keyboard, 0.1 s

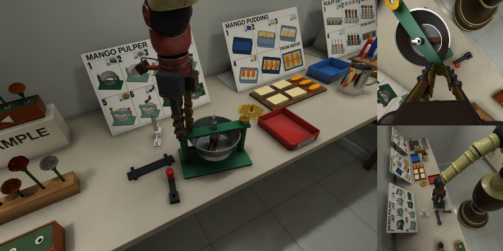R -42 355 401, 0 100 1, -31 1 -95, 25. Base. Camera 506, -5 65 75, 100 7 0

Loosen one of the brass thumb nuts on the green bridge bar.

> s1 x10
